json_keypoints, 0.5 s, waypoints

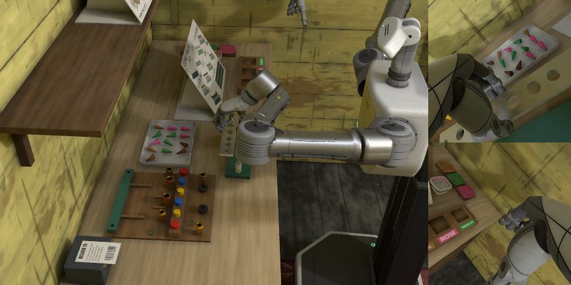R 347 -610 332, 0 0 -100, 42 -91 0, 104, tips 9 -10 133, 25 112 135, 7 113 135, -11 113 131. L 570 -56 145, 0 0 -100, -100 -1 0, 42, tips 14 -22 134, 25 -80 135, 7 -80 135, -11 -46 60. Base. Camera 447 1370 1189, 10 -78 -61, -99 -12 0
{"right": {"points": [346.8, -609.8, 451.6, 320.9, -553.7, 331.5, 373.0, -665.9, 331.6], "thumb": [8.8, -9.9, 133.1], "index": [24.9, 112.2, 134.9], "middle": [6.5, 112.7, 135.3], "ring": [-11.4, 113.1, 131.3]}, "left": {"points": [569.2, -55.2, 265.2, 538.8, -55.7, 145.1, 600.8, -55.3, 145.4], "thumb": [13.9, -22.1, 134.0], "index": [25.4, -80.2, 135.2], "middle": [7.1, -80.3, 134.9], "ring": [-10.7, -46.3, 60.2]}, "base": [0.0, 0.0, 0.000]}

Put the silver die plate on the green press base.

{"right": {"points": [346.5, -610.1, 451.4, 320.7, -554.0, 331.4, 372.8, -666.1, 331.5]}, "left": {"points": [529.5, -96.6, 247.1, 505.6, -96.4, 127.2, 553.0, -96.9, 127.1], "thumb": [14.9, -55.1, 124.0], "index": [23.6, -63.2, 131.2], "middle": [6.7, -64.3, 130.0]}, "base": [0.0, -0.1, 0.000]}
